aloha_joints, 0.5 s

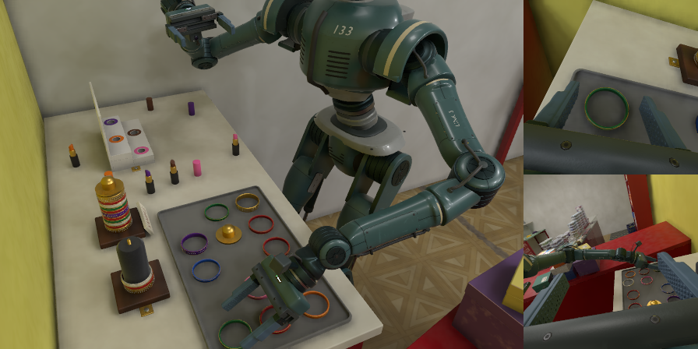R joints 43 47 -15 122 -62 56 -23, 398 -97 382, 15 99 -7, 99 -15 -8, 110. L joints 49 59 -64 82 -128 21 24, 641 366 43, 83 -18 -53, -20 -98 1, 75. Torso joints 417. Base. Camera 890 762 703, -49 -65 -59, -80 60 0
[0.864, 1.030, -1.122, 1.430, -2.237, 0.368, 0.414, 0.69, 0.754, 0.827, -0.267, 2.127, -1.084, 0.985, -0.398, 1.00, 0.417, 0.000, 0.000, 0.000]

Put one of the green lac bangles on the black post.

[0.836, 0.992, -1.122, 1.376, -2.257, 0.331, 0.406, 0.69, 0.754, 0.827, -0.267, 2.127, -1.084, 0.985, -0.398, 1.00, 0.417, 0.000, 0.000, 0.000]
